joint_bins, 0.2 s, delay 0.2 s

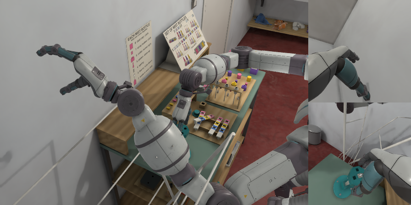R joints 104 12 -77 95 85 -64 -13, 630 261 201, 2 1 -100, -2 100 1, 88, tips 21 3 153, 34 112 154, 9 112 155. L joints 83 56 -10 88 8 -29 33, 866 667 701, 91 37 -18, -20 0 -98, 119, tips 21 14 152, 30 -130 154, 6 -130 154. Torso joints 442. Camera 232 1080 1158, 42 -63 -65, -85 -53 -4

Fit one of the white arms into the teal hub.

132 131 129 134 121 127 148 142 128 134 128 128 123 128 128 122 128 128 128 128 128 128 128 128 255 128 128 128 128 128 128 128 128 128 128
